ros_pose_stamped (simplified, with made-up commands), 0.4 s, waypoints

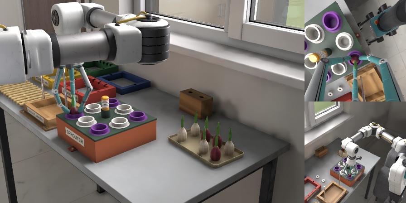R 417 60 100, 0 0 -100, -51 86 0, 29, tips 0 -22 200, 18 10 200, -17 10 200. Base. Camera -128 -1004 605, 59 72 -38, 78 -63 0
pose: {position: {x: 0.4174, y: 0.0596, z: 0.0998}, orientation: {x: 0.267, y: -0.964, z: 0.001, w: 0.001}}
gripper: {position: 0.0287}
thumb: {thumb_x: 0.0000, thumb_y: -0.0215, thumb_z: 0.1996}
index: {index_x: 0.0182, index_y: 0.0101, index_z: 0.2001}
middle: {middle_x: -0.0173, middle_y: 0.0099, middle_z: 0.1997}
base: {forward: 0.0000, left: 0.0000, turn_left: 0.000}

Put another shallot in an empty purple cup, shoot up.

pose: {position: {x: 0.4176, y: 0.0593, z: 0.1203}, orientation: {x: 0.267, y: -0.964, z: 0.001, w: 0.001}}
gripper: {position: 0.0388}
thumb: {thumb_x: 0.0000, thumb_y: -0.0260, thumb_z: 0.1995}
index: {index_x: 0.0223, index_y: 0.0126, index_z: 0.2000}
middle: {middle_x: -0.0221, middle_y: 0.0133, middle_z: 0.1997}
base: {forward: 0.0001, left: 0.0001, turn_left: 0.000}
